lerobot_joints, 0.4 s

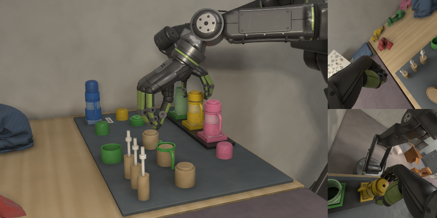R joints 55 54 -64 92 103 -102 -113, 370 -281 137, 0 -1 -100, -86 52 -1, 59, tips 15 10 124, 21 83 126, 4 84 126, -13 83 122, -27 85 109. L joints 83 30 -87 64 -113 53 -150, 681 178 215, 0 -1 -100, -98 17 0, 0, tips 15 -41 124, 22 -51 126, 4 -50 125, -12 -51 121, -28 -53 110. Torso joints 459. Base. Camera 939 912 470, -34 -90 -28, -94 35 -1
{"right_j1.pos": 54.9, "right_j2.pos": 54.1, "right_j3.pos": -64.5, "right_j4.pos": 91.5, "right_j5.pos": 103.4, "right_j6.pos": -102.2, "right_j7.pos": -112.8, "right_grip.pos": 62, "right_thumb_x.pos": 15.2, "right_thumb_y.pos": 9.5, "right_thumb_z.pos": 124.4, "right_index_x.pos": 21.1, "right_index_y.pos": 83.4, "right_index_z.pos": 125.5, "right_middle_x.pos": 4.0, "right_middle_y.pos": 83.8, "right_middle_z.pos": 125.8, "right_ring_x.pos": -12.5, "right_ring_y.pos": 83.4, "right_ring_z.pos": 121.5, "right_little_x.pos": -27.1, "right_little_y.pos": 84.9, "right_little_z.pos": 109.1, "left_j1.pos": 82.8, "left_j2.pos": 29.8, "left_j3.pos": -87.3, "left_j4.pos": 63.7, "left_j5.pos": -112.7, "left_j6.pos": 52.8, "left_j7.pos": -149.5, "left_grip.pos": 0, "left_thumb_x.pos": 14.9, "left_thumb_y.pos": -41.3, "left_thumb_z.pos": 124.3, "left_index_x.pos": 21.6, "left_index_y.pos": -51.2, "left_index_z.pos": 125.9, "left_middle_x.pos": 3.9, "left_middle_y.pos": -49.8, "left_middle_z.pos": 125.0, "left_ring_x.pos": -12.3, "left_ring_y.pos": -51.1, "left_ring_z.pos": 121.5, "left_little_x.pos": -27.9, "left_little_y.pos": -52.9, "left_little_z.pos": 109.5, "t1.pos": 459.2, "forward.pos": 0.0, "left.pos": 0.0, "turn_left.pos": 0.0}

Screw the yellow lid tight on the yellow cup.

{"right_j1.pos": 54.4, "right_j2.pos": 54.5, "right_j3.pos": -64.0, "right_j4.pos": 91.4, "right_j5.pos": 103.9, "right_j6.pos": -101.1, "right_j7.pos": -111.1, "right_grip.pos": 37, "right_thumb_x.pos": 15.2, "right_thumb_y.pos": 13.5, "right_thumb_z.pos": 124.4, "right_index_x.pos": 21.1, "right_index_y.pos": 75.5, "right_index_z.pos": 125.5, "right_middle_x.pos": 4.1, "right_middle_y.pos": 74.8, "right_middle_z.pos": 125.4, "right_ring_x.pos": -12.5, "right_ring_y.pos": 75.5, "right_ring_z.pos": 121.4, "right_little_x.pos": -27.2, "right_little_y.pos": 77.3, "right_little_z.pos": 109.0, "left_j1.pos": 82.8, "left_j2.pos": 29.8, "left_j3.pos": -87.3, "left_j4.pos": 63.7, "left_j5.pos": -112.7, "left_j6.pos": 52.8, "left_j7.pos": -149.5, "left_grip.pos": 0, "left_thumb_x.pos": 14.9, "left_thumb_y.pos": -44.8, "left_thumb_z.pos": 123.0, "left_index_x.pos": 21.2, "left_index_y.pos": -48.2, "left_index_z.pos": 124.9, "left_middle_x.pos": 3.9, "left_middle_y.pos": -49.8, "left_middle_z.pos": 124.8, "left_ring_x.pos": -12.4, "left_ring_y.pos": -51.0, "left_ring_z.pos": 121.5, "left_little_x.pos": -27.8, "left_little_y.pos": -52.9, "left_little_z.pos": 109.5, "t1.pos": 459.1, "forward.pos": 0.0, "left.pos": -0.2, "turn_left.pos": 0.0}
